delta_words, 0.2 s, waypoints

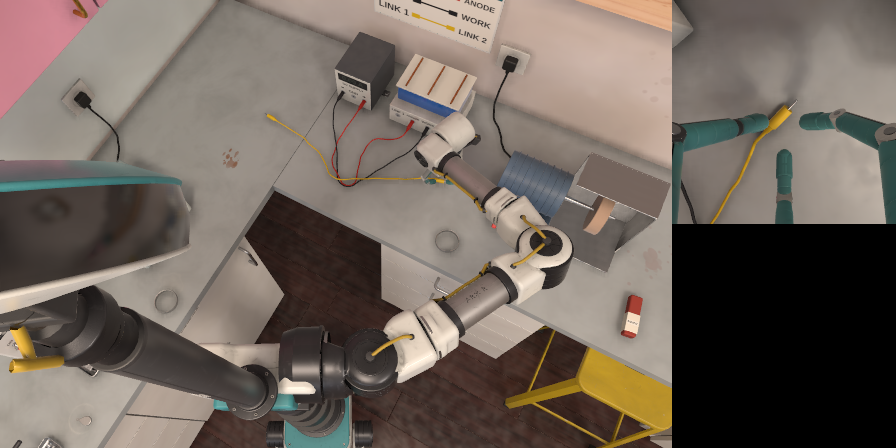R 192 1334 688, 1 99 12, -7 12 -99, 33, tips 0 -23 199, 20 11 199, -19 12 199. Base. Camera 2282, -8 92 38, 100 8 0

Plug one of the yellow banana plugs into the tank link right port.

R left 5 up 9 near 2 tipaway 11 cw 19 tipright 3t500500500i500500500m500501500 B500500500
